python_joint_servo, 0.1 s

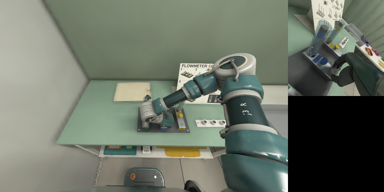R joints 97 22 -128 122 -104 95 2, 384 -119 916, 1 -2 -100, 18 -98 2, 19, tips 14 31 124, 23 65 125, 6 65 125, -10 43 56, -22 41 51. Torso joints 762. Base. Camera 131 -1 1478, 64 1 -77, 2 -100 0
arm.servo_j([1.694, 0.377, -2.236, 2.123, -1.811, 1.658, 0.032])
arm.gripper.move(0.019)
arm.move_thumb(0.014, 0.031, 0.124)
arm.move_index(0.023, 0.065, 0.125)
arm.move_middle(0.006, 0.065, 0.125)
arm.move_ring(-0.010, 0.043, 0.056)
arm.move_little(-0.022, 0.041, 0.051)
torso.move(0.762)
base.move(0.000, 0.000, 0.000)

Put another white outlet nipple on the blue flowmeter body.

arm.servo_j([1.689, 0.375, -2.238, 2.120, -1.816, 1.657, 0.033])
arm.gripper.move(0.004)
arm.move_thumb(0.016, 0.045, 0.120)
arm.move_index(0.023, 0.058, 0.123)
arm.move_middle(0.006, 0.058, 0.122)
arm.move_little(-0.021, 0.041, 0.051)
